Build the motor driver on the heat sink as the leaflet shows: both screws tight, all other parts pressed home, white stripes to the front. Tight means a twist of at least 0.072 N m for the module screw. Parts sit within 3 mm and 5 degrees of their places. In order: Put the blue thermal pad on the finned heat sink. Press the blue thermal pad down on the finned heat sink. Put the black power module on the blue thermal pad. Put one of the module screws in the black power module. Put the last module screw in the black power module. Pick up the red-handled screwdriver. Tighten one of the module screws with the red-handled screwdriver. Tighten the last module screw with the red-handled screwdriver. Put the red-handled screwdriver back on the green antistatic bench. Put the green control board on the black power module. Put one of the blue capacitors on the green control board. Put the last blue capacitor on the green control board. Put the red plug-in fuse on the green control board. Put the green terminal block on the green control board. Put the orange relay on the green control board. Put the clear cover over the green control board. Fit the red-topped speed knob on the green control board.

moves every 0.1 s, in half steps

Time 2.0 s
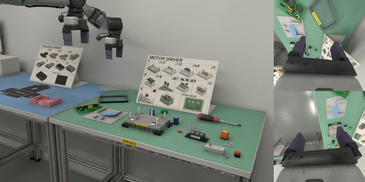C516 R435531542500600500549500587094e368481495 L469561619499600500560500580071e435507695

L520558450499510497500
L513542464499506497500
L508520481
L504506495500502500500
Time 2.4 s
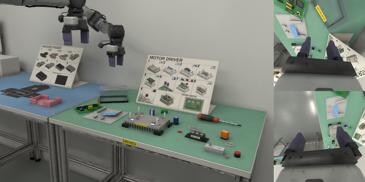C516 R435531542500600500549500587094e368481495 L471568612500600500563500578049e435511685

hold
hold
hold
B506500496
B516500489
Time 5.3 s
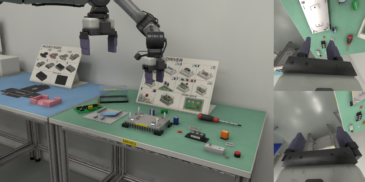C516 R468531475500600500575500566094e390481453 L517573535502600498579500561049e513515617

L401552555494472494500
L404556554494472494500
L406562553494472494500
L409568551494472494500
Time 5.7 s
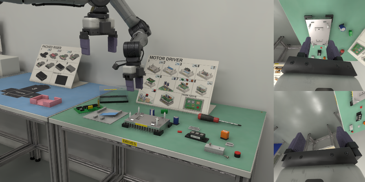C516 R468531475500600500575500566094e390481453 L495585547508600494565500576049e502523629

L411572550495474494500
L413574551496476492500e433532534
L416578549496476492500e430530529
L421576545495476494500e428528524
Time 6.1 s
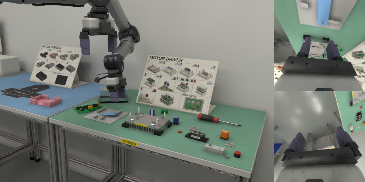C516 R468531475500600500575500566094e390481453 L476601558514599493548500588049e487531637

L434566536497482495500e438522517
L454554526497488495500
L479536514499492497500
L492522504
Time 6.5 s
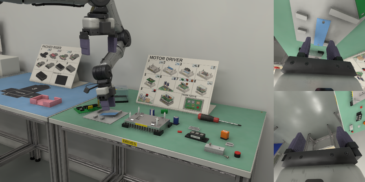C516 R468531475500600500575500566094e390480453 L466613564518598493539500592049e476534639

L500510500
L500504500
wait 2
L501500498
hold
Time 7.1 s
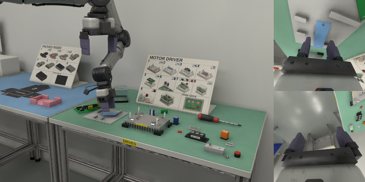C516 R468531475500600500575500566094e390481453 L466615564518598493538500592049e475535639

L500502500
L499518504499500502500
L496532505
L497528503
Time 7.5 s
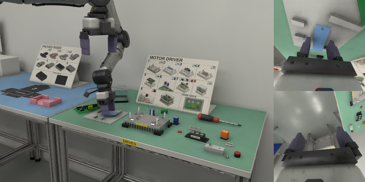C516 R468531475500600500575500566094e390481453 L465619564517598492538500592049e474535638

L498518499
L500510500
L500504500
hold
hold
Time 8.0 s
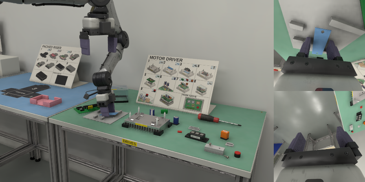C516 R468531475500600500575500566094e390480453 L465621564517598492538500592049e473536637

L500500500500502500482
hold
hold
hold
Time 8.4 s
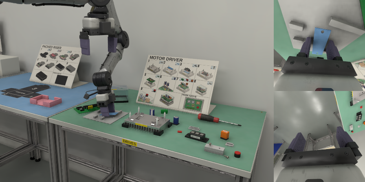C516 R468531475500600500575500566094e390481453 L465621564517598492539500592043e474536637

hold
hold
hold
hold
L500500500500500500495
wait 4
L503476499
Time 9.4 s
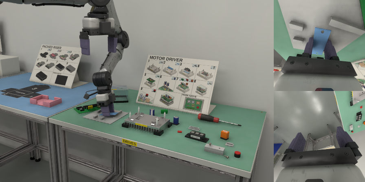C516 R468531475500600500575500566094e390480453 L465621564517598492539500592035e474536637

L509448499499500502500
L530424503503504505500e550476522
L551408503505508510500e571464520
L566402502507510513500e578458518
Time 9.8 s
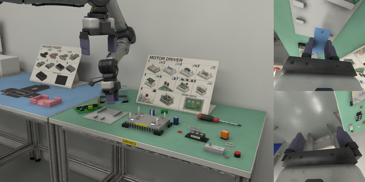C516 R469531475500600500575500566094e390481453 L473603564512599493543501590035e483531642

L571404501509512513500
L577408503509514513500
L578416499509512513500
L569442486507508511500
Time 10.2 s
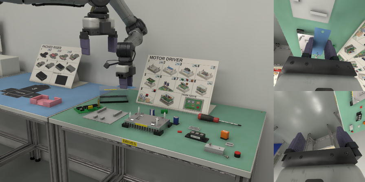C516 R469531475500600500575500566094e390481453 L489584564502600499551500586035e499521644

L559476466505504506500
L556518442
L559550424500498500500
L556568419500496500500
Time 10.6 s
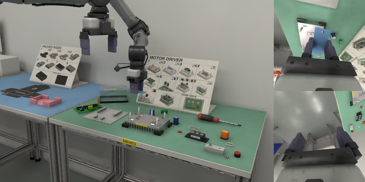C516 R468531475500600500575500566094e390481453 L502590551500600500551500586035e502522633

L553574422
L549578429498498499500
L544578438498498499500
L529570459e485508426
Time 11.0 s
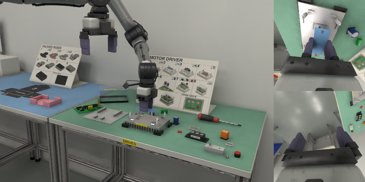C516 R468531475500600500575500566094e390481453 L512607537499600500549500587035e499527612

L515558479
L506540495
L500522500
L500508500
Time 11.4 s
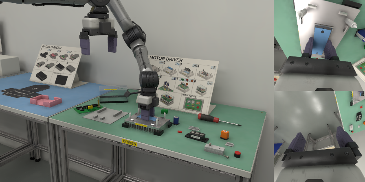C516 R468531475500600500575500566094e390480453 L513614535500600500549500587035e496528605

L500504500500498500500
L500502500
hold
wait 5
L499500502501502498500
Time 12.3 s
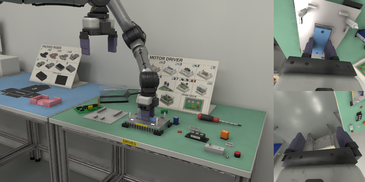C516 R468531475500600500575500566094e390480453 L513615535500600500549500587035e496529604

L501500504
L501504504
L501508503
L500510500
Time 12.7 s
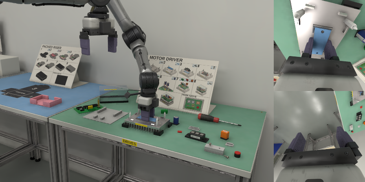C516 R468531475500600500575500566094e390480453 L513616536500600500549499587035e496529605

L499508497
L500508500
hold
hold
L500500500
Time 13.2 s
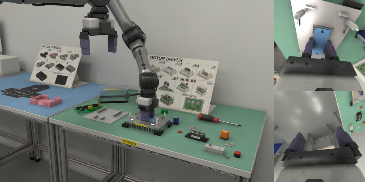C516 R468531475500600500575500566094e390480453 L513616536501600500549500587035e495529605

L500494500
L500490500
L500490500
hold
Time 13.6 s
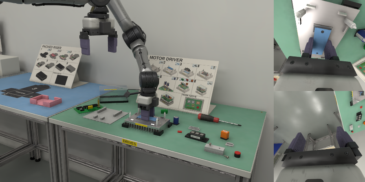C516 R468531475500600500575500566094e390480453 L513614536501600500549500587035e496529605

L500498500
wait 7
L500502500
L500504500501500503500
L500506500
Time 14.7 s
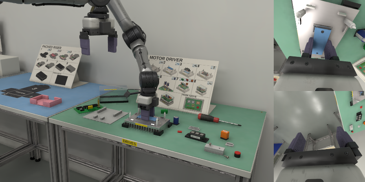C516 R468531475500600500575500566094e390480453 L513615536500600501550500587035e496529605

L500508500
L500508500
L500506500
L500506500
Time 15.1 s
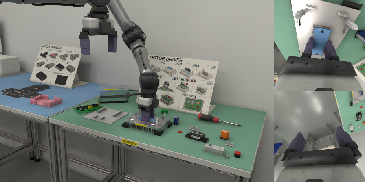C516 R468531475500600500575500566094e390480453 L513616536499600501549500587035e496529604

L500506500
hold
hold
hold
L500500500500500500500
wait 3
L500500500500500500514
hold
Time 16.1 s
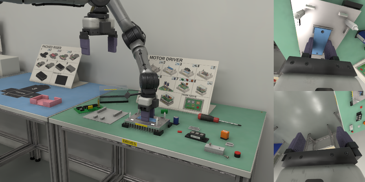C516 R468531475500600500575500566094e390480453 L513616536499600500549500587035e496529604

hold
hold
hold
hold
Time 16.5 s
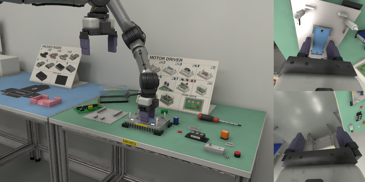C516 R468531475500600500575500566094e390480453 L513616536499600500549500587049e496529604

hold
hold
L500480500
L500458500
L502428501
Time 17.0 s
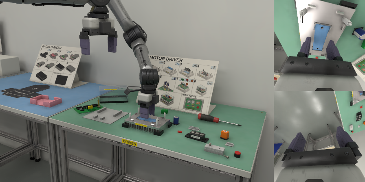C516 R468531475500600500575500566094e390480453 L513610536500600500549500587049e497528607

L500406500
L500398500
L500404500
L500422500
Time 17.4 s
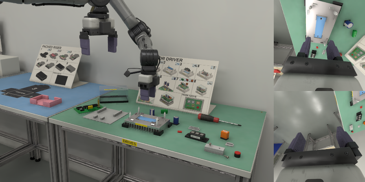C516 R468531475500600500575500566094e390480453 L513588536500600500549500587049e503524614

L500444500
L500472500
L500492500
hold
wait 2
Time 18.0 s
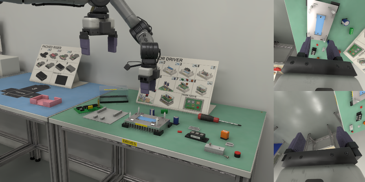C516 R468531475500600500575500566094e390480453 L513583536499600500549500587049e505522616

B505502498
B514505495
B525509492
B534513490
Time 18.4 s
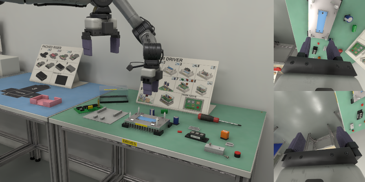C516 R472531471500600500576500565094e393480450 L517583531499600500551500586049e511522611

B543516487
B550519484
B555522482
B558524481
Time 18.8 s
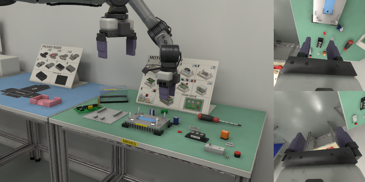C516 R487531457500600500579500561094e407480440 L535583515499600500555500584049e532522595

B560525480
B560527480
B559528481
B556527482
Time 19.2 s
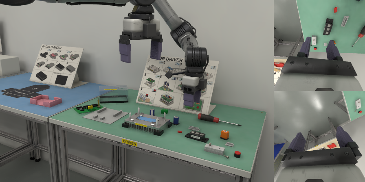C516 R506531439500600500583500556094e424480426 L557583494500600501559500580049e559522574

B551526483
B545523484
B538520486
B530517489
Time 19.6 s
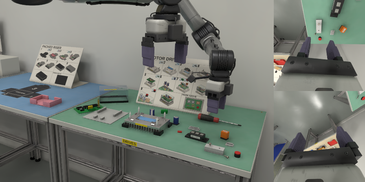C516 R520531424500600500585500552094e438480416 L574583477499600500563500577049e580522557

B522512493
B512507496
hold
hold
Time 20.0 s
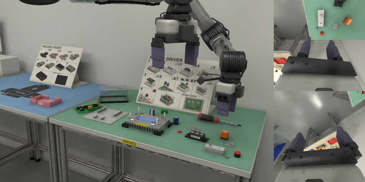C516 R524531420500600500586500551094e443480413 L579583472499600501564500576049e586522552

hold
hold
hold
hold
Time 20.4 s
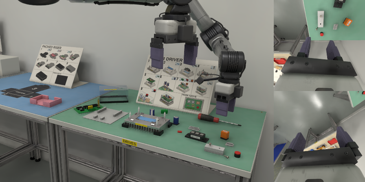C516 R524531421500600500586500551094e442480414 L579583472499600500564500576049e586522552

L489518524500498500500
L476538549500496500500
L466560577500494500500
L458574588500492500500
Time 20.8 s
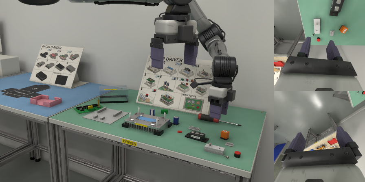C516 R524531420500600500586500551094e443480414 L574590482499600500562500578049e584524561

L458584590500492500500
L461586584498492499500
L470578570499494497500
L475564553500496500500
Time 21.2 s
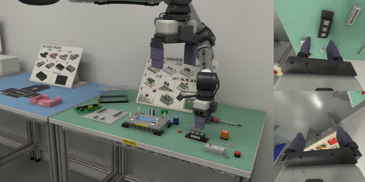C516 R524531421500600500586500551094e443480413 L566609500500600500558500582049e577528573

L485542529500496500500
L495524511
L499512502
hold
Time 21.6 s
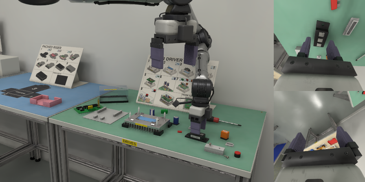C516 R524531420500600500586500551094e443480413 L564615504500600500556500583049e574530575

L500502500
hold
hold
hold
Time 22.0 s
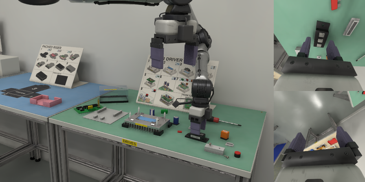C516 R524531420500600500586500551094e443480413 L564615504500600500556500583049e574530575

L501518503
L501534504
L497532501
L500520500e499502489
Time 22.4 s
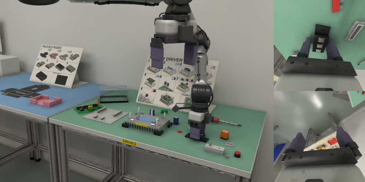C516 R524531420500600500586500551094e443480413 L564621504500600500556500583049e572531573

L501510498
L502504501
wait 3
L500500500500500500477
hold
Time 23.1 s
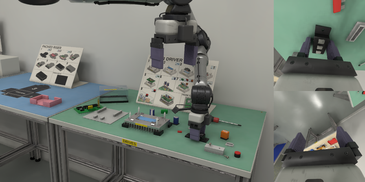C516 R524531420500600500586500551094e443480413 L564622504500600500556500583049e572531572

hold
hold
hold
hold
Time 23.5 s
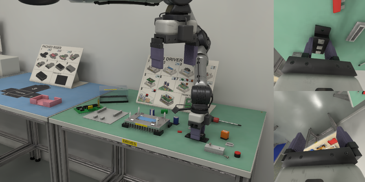C516 R524531420500600500586500551094e443480414 L564622504500600500556500583036e572531572

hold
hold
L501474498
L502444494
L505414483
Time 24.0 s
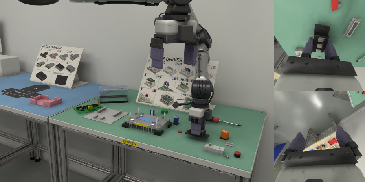C516 R524531420500600500586500551094e443480414 L564614504500600500556500583037e574530574

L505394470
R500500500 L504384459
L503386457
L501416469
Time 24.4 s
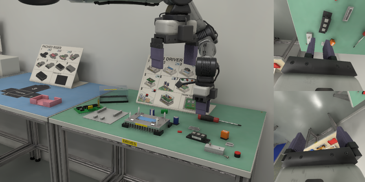C516 R524531420500600500586500551094e443480414 L565590495500600499556500583026e581525574

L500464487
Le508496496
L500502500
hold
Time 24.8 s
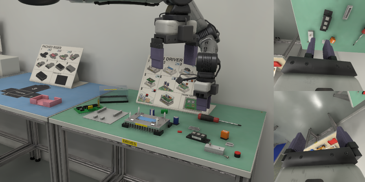C516 R524531421500600500586500551094e443481414 L565587495500600500556500583026e583524573

hold
L500526508500502500523
L500556519
L497584529500504500500
